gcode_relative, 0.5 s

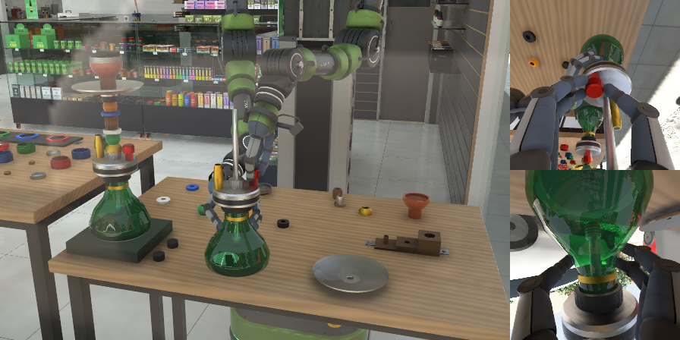R 631 -38 802, 76 45 -46, -51 86 0, 60, tips 0 -38 145, 12 45 146, -12 35 146. L 615 0 923, -1 -19 -98, 100 -3 0, 22, tips 0 21 146, 12 -19 147, -12 -19 147. Base. Camera 1652 321 1277, -91 -28 -31, -29 96 0

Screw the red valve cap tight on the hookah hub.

T1 G91 G1 X0.0 Y0.0 Z0.0 A0.0 B0.0 C0.0 S45.6
T2 G91 G1 X-1.4 Y-0.1 Z-0.6 A-0.1 B0.2 C48.1 S29.3
T2 M100 (thumb) 0.0 2.1 0.1
T2 M100 (index) 0.0 -1.2 0.0
T2 M100 (middle) 0.0 -1.5 0.1
